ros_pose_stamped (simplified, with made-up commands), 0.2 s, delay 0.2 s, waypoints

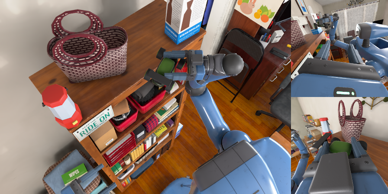R 426 -87 1974, 69 73 0, 72 -68 11, 73. L 299 299 1902, -10 -100 -1, -93 9 -36, 57. Camera 115 292 2627, 36 -32 -87, -68 -73 -2
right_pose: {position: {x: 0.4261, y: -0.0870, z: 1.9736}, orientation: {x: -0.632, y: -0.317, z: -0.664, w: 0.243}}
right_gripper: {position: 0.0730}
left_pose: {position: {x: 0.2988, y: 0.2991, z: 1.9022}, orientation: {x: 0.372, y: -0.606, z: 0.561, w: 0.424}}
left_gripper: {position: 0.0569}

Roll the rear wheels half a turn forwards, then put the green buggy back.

right_pose: {position: {x: 0.4650, y: -0.1414, z: 1.9691}, orientation: {x: -0.653, y: -0.210, z: -0.709, w: 0.161}}
right_gripper: {position: 0.0636}
left_pose: {position: {x: 0.2982, y: 0.2990, z: 1.9016}, orientation: {x: 0.372, y: -0.607, z: 0.560, w: 0.423}}
